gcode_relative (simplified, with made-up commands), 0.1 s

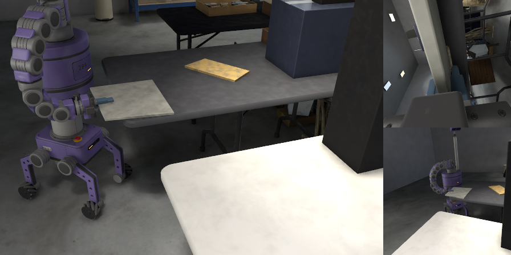R 411 -174 6, 72 70 0, 0 0 -100, 16. Base. Camera 1251 -1426 780, -30 80 -52, 93 36 2

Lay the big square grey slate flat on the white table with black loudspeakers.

G91 G1 X0.2 Y0.3 Z3.1 A-0.5 B0.5 C0.0 S0.0
